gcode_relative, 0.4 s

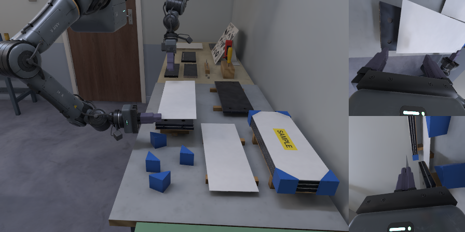R 288 -379 124, 100 8 3, 3 0 -100, 0. L 308 2 193, 1 -38 -93, 1 -93 38, 94. Base. Camera 389 -1183 554, -5 88 -46, 100 6 0

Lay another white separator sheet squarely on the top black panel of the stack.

T1 G91 G1 X-30.5 Y41.0 Z-17.0 A-0.4 B1.7 C0.5 S0.3
